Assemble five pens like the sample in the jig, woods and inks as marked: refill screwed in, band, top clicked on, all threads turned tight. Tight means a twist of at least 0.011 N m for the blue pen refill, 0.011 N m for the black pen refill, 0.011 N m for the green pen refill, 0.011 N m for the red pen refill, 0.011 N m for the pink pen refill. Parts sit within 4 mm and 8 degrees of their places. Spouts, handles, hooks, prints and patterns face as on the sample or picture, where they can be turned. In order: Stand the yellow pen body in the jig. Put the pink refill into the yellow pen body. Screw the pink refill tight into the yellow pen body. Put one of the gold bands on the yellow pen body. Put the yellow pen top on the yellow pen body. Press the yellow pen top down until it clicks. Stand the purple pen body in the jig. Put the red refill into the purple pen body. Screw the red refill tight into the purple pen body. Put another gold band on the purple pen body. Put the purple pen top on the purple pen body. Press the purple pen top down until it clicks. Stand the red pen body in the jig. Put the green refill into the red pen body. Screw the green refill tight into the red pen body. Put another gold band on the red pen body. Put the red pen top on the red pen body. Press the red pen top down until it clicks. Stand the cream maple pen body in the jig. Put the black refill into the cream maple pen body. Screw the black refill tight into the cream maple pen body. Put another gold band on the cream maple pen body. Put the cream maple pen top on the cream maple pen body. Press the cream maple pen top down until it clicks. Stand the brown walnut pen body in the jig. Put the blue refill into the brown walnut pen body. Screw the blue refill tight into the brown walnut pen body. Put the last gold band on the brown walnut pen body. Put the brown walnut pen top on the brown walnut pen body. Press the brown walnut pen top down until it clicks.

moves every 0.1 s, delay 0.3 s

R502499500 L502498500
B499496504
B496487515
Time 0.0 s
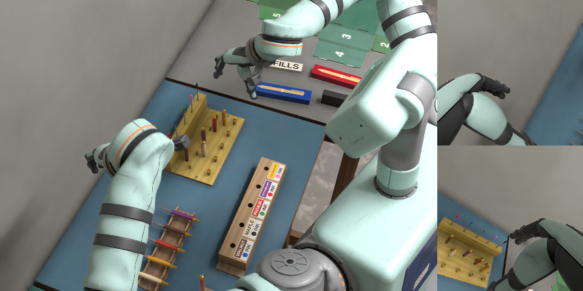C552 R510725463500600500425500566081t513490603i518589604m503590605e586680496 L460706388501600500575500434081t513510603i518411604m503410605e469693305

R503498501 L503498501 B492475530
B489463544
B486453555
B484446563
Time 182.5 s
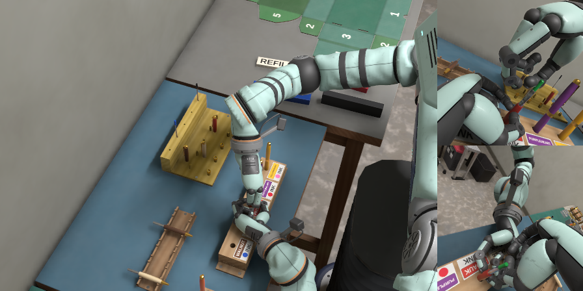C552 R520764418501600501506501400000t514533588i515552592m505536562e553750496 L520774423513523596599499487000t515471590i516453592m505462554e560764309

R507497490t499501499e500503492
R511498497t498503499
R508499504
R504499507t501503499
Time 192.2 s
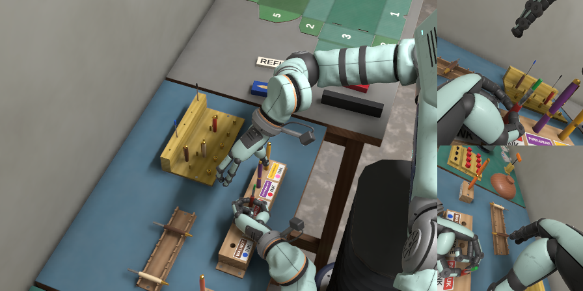C552 R515749424500600500412500452081t513489603i518587605m504589605e551746496 L520774424513523596599499487000t515470590i516452592m505462554e560763309

R478499512500494500500t500513500i500491499m500487500
R476500517500493500500t500513500i500488500m500488500e503508499
R478502522500492500500t500513500i500488500m500488500
R487506529500491501500t500511500i500488500m500488500
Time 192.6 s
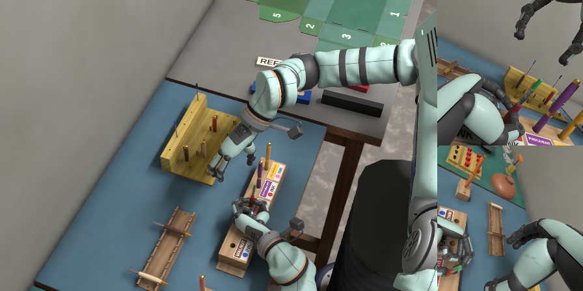C552 R509750427500600500415500447058t513505604i518575605m504575605e551747496 L520774424513523596599499487000t515470590i516452592m505462554e560763309

R498508534500491501500t500510500i500488500m500488500
R505510536500492500500t500501500i500498500m499500500
R508511535500492500500t500504499i500496499m500499500e516515520
R508511535500492500500t500503500i500497500m500497500e516515518
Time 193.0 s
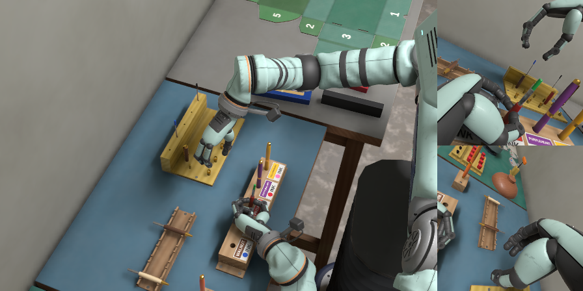C552 R501752437500600500423500436029t513519605i518561605m504560605e554750498 L520774424513523596599499487000t515470590i516452592m505462554e560763309

R508510534500492500500t500503500i500497500m500497500e516512518
R507510534500492500500t500503499i500497499e516510518
R507511534500493500500t500499500i500499500e516509516
R506514528500494499500t500503499i500498499m500498499e514510511
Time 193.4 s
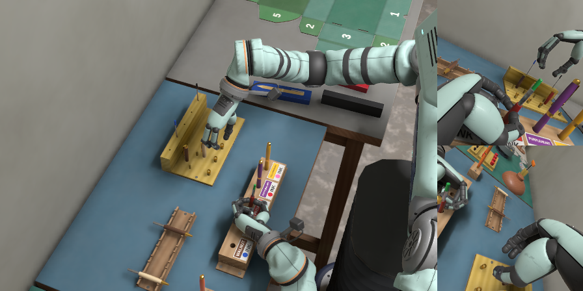C552 R503757453500600500431500427020t513524604i518555605m504556605e560757508 L520774424513523596599499487000t515470590i516452592m505462554e560763309

R504515521500495499500t500500501i500501501m500498500e511510505
R501516512t500502500i500499500m500499500
R499516505t500503499i500499500m500499500
R500516501t500499500i500500501
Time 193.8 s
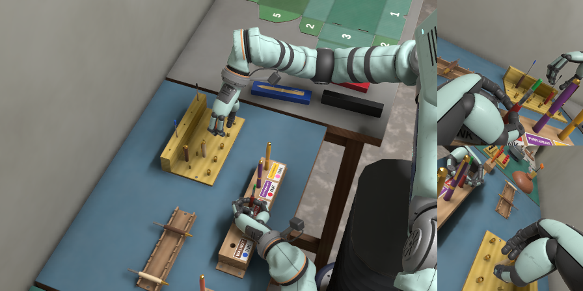C552 R505764466501600499439500420016t513525604i518553605m504555605e568761515 L520774424513523596599499487000t515470590i516452591m505462554e560763309

R501514501i500501500
R501512501i500501500
R501510500m500500501
R501505500
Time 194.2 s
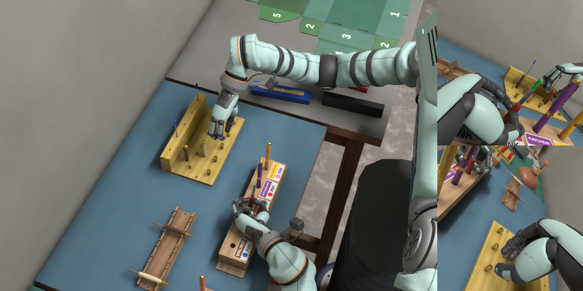C552 R505771468501600500440500420015t513526604i518554605m504554605e571766515 L520774424513523596599499487000t515470590i516452591m505462554e560763309

hold
hold
R502505499
R501511499500500501500
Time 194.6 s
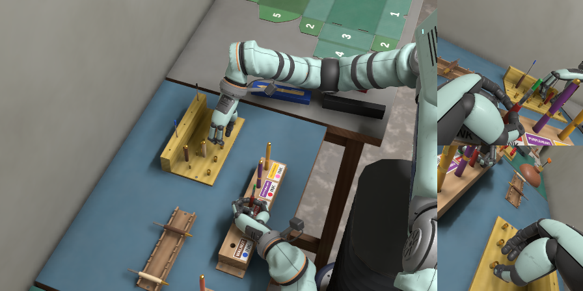C552 R504775468501600500440500420017t513525604i518554605m504554606e573768514 L520774424513523596599499487000t515470590i516452591m505462554e560763309

R501512500e504510492
R501512500
R501507500
R501498501500500500500
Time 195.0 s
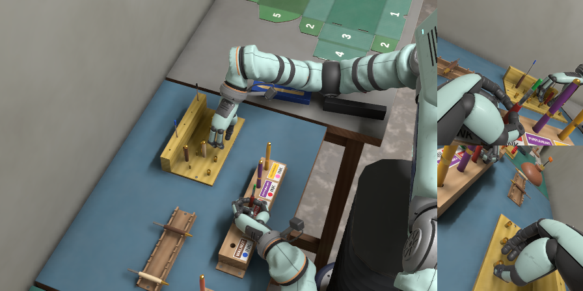C552 R504779468500600500440500420017t513525604i518554605m504554606e574770513 L520774424513523596599499487000t515470590i516452591m505462554e560763309

R501498501
L501498501
hold
hold
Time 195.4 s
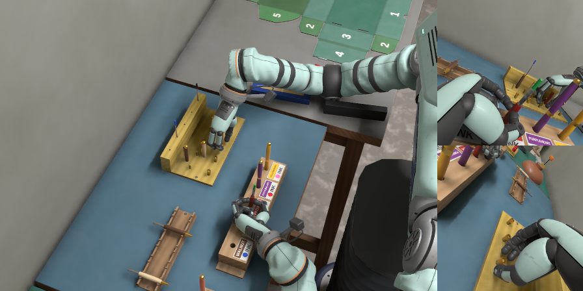C552 R504780469500600500440500420017t513525604i518554605m504554606e575772512 L520774424513523596599499487000t515470590i516452591m505462554e560763309

R501493500
R501487500
R502485501
R502487501
R501492500
